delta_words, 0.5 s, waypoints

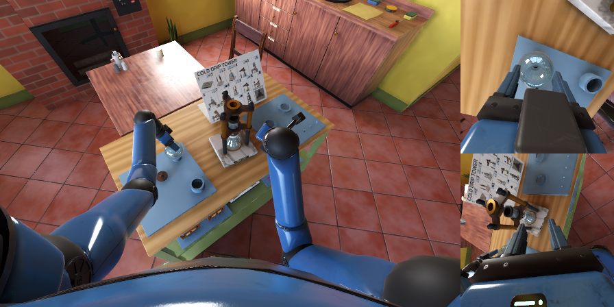R 131 544 420, 5 75 66, 81 35 -47, 45. L -283 781 562, 18 97 19, 71 1 -70, 67. Base. Head 3 57. Camera 917, 0 84 54, 100 0 0

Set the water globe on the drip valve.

R right 0 L near 1 close 23 B500500500 E500500
